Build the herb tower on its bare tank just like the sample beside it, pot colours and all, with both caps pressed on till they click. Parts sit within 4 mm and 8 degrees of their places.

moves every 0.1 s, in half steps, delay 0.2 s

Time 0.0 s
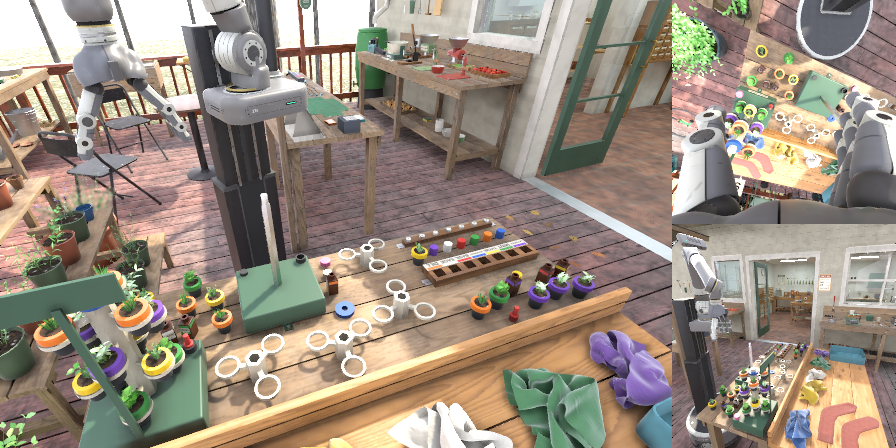C533 R394560429500600500578500562152t500408676i530590678m500590678r470590678e408443514

hold
Ri500503499r500503499
Ri500513494r500513494
Ri500520490r500520490
Ri500528482r500528482
Ri500522485r500522485
Ri500515489r500515489
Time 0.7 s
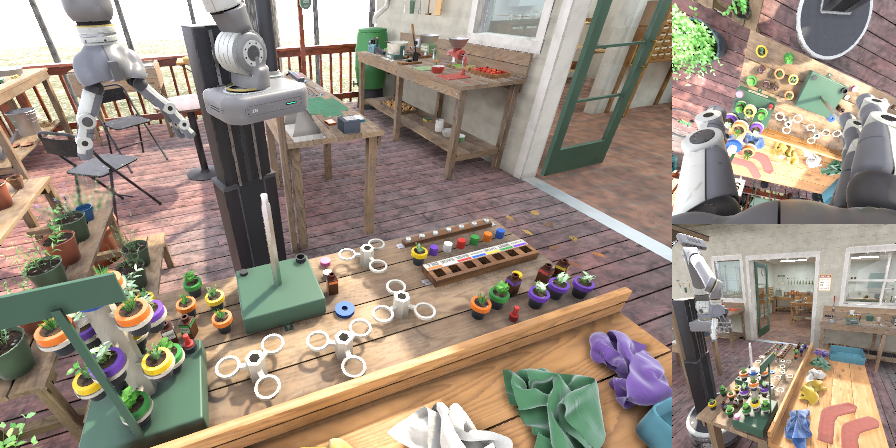C533 R394560429500600500578500562152t500408676i530605671m500590678r470605671e408443514

Ri500507494r500507494
hold
Rt500501500m500499500
R500502500t500509500m500491500
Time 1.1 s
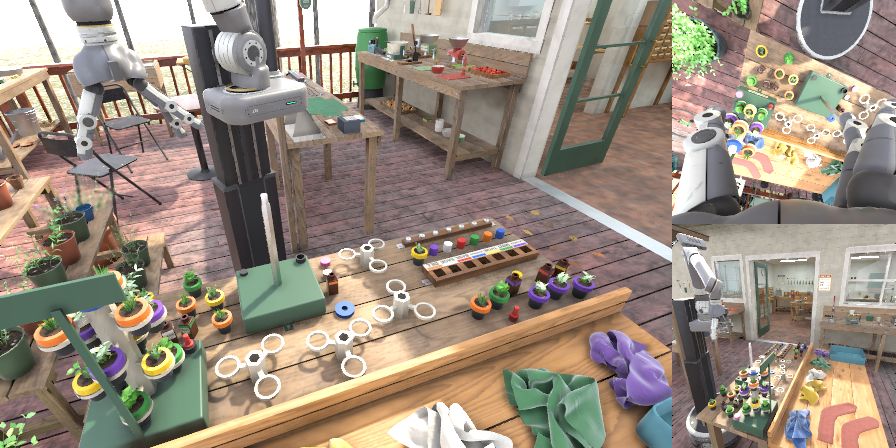C533 R394560429500600500578500562152t500407676i530623659m500590678r470623659e408443514

R500506500t500512500m500488500
R500506500t500511500m500489500
Rt500509499m500490499
Rt500508499m500489499
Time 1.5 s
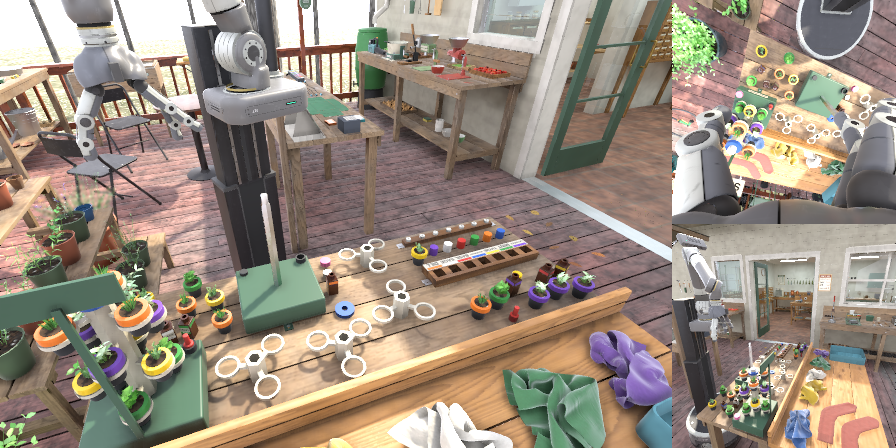C533 R394560429500600500578500562140t500417677i530621660m500580679r470621660e408443514

Rt500507499m500489499
Rt500506500m500488500
Rt500507500m500487500
Rt500508500m500487500
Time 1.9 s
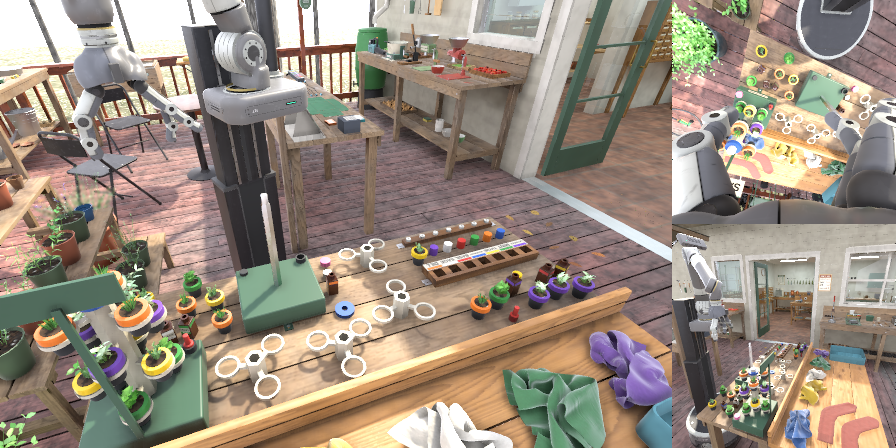C533 R394560429500600500578500562118t500426676i530621660m500567678r470621660e408443514

Rt500509500m500487500 B500500505
Rt500509500m500488500 B500500514
Rt500509500m500488500 B500500524
R502500501t500509500m500495500 B500500533
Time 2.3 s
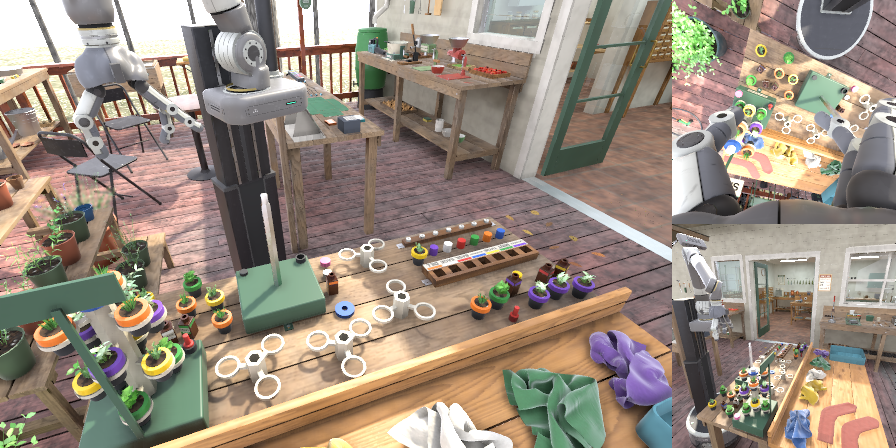C533 R395560428500600500578500563094t500434676i530621660m500551678r470621660e408443514

Rt500510500m500495500 B500500542
R502500501t500510500m500497500 B500500550
Rt500510500 B500500556
R502500501t500511500 B500500563
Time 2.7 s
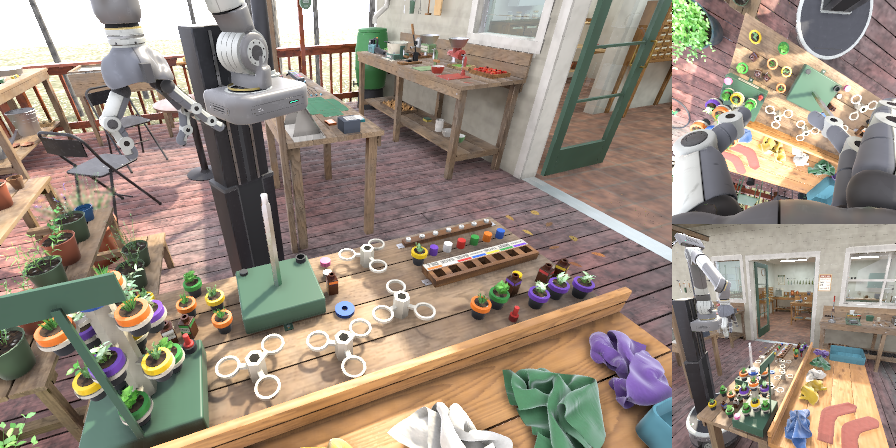C533 R410560427500600500570500571076t500444676i530621660m500543678r470621660e412443513

R502500501t500503500m500494500 B500500568
Rt500511498i500501499m500480496r500501499 B500500573
Rt500501500i500504496m500499500r500504496 B500500575
Rt500504500m500505501 B500500578
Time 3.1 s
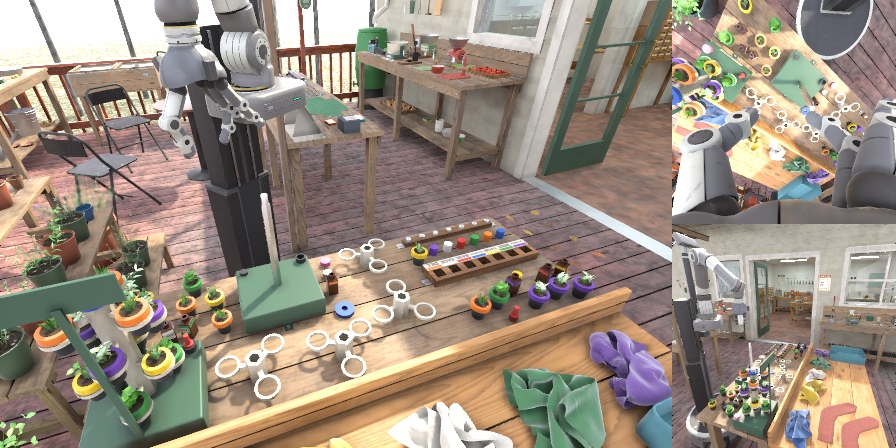C533 R435561428500600500555500584063t500453676i530621660m500539678r470621660e420443513

Rm500511502 B500500578
Ri500503497r500503497 B500500578
B500500576
B500500574
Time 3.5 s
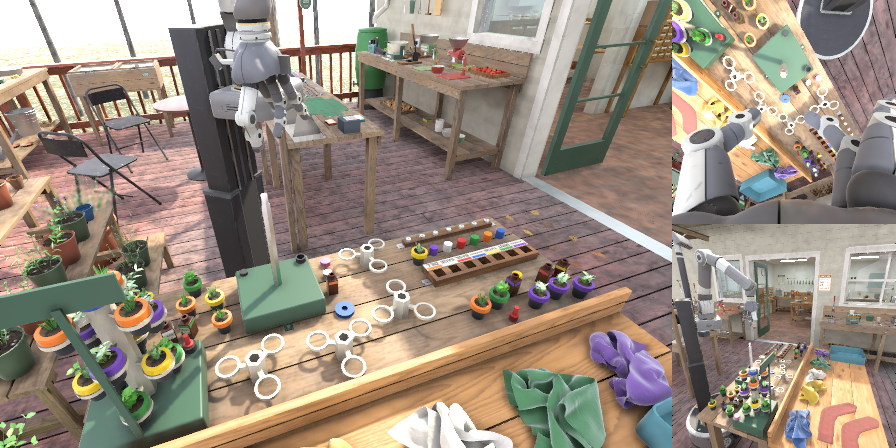C533 R465561435500600500533500594059t500457676i530620661m500539678r470620661e430443514

Ri500503497r500503497 B500500569
Ri500503497r500503497 B500500564
Ri500503497r500503497 B500500558
Ri500503497r500503497 B500500551
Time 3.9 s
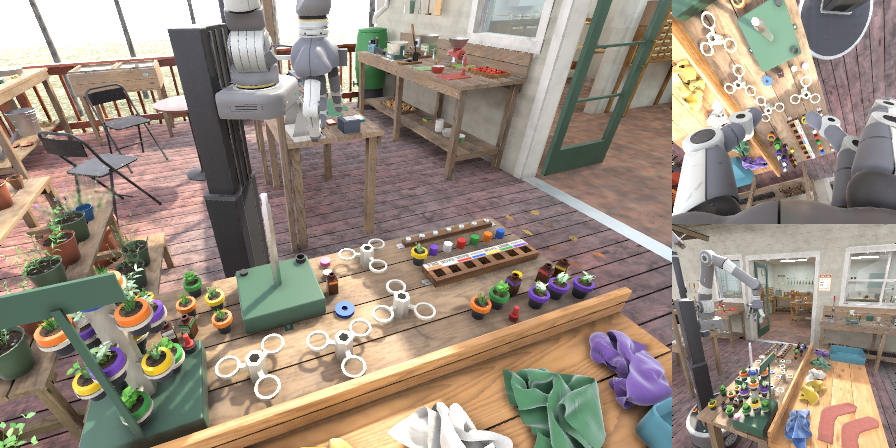C533 R490561449500600500511500599060t500457676i530618663m500540678r470618663e438443518

B500500543
Ri500505496r500505496 B500500535
R499500498i500506495r500506495 B500500526
B500500516
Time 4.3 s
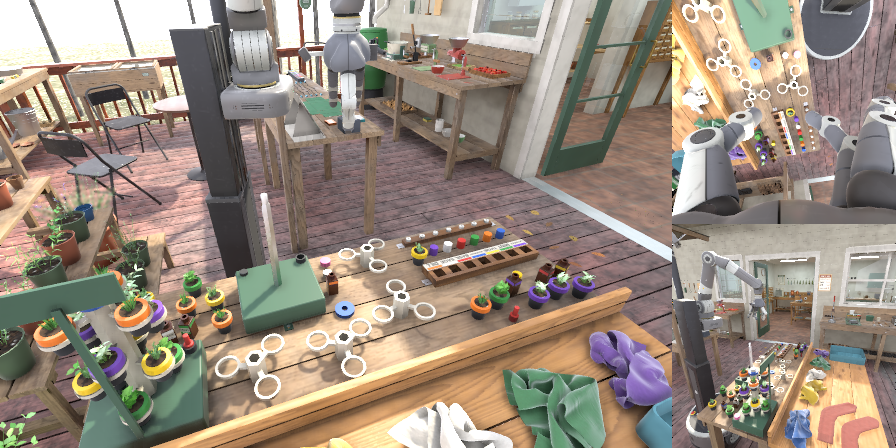C533 R505561461500600500496500600060t500457676i530615665m500540678r470615665e444443522

R497500499i500505496r500505496 B500500506
Ri500505496r500505496 B505500501
Ri500505496r500505496 B515500499
Ri500503497r500503497 B527500499
